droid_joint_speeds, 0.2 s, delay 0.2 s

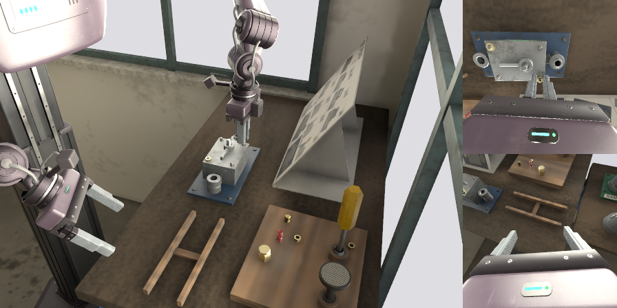R joints 45 71 -111 132 15 -34 -128, 328 -111 937, 52 44 -73, 64 -77 0, 98. L joints 56 73 -88 115 -66 -21 138, 340 310 906, 0 0 -100, -19 98 0, 12. Torso joints 859. Base. Camera 788 -380 1463, -46 66 -60, 82 58 0

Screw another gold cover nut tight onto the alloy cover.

[0.00, 0.00, 0.00, 0.00, 0.00, 0.00, 0.00, 0.11, -0.01, -0.01, 0.00, -0.01, 0.01, -0.01, -0.01, 0.92, 0.000, 0.000, 0.000, 0.00]
